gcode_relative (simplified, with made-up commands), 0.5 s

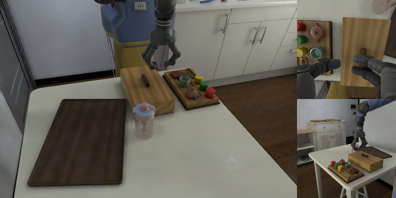R 639 -115 160, 1 1 -100, -5 -100 -1, 27, tips 0 -25 158, 15 24 160, -15 24 160. Camera 1389 -462 636, -73 29 -62, 34 94 3

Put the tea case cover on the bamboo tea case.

G91 G1 X-13.5 Y-59.9 Z-33.2 A0.0 B0.2 C0.6 S27.2
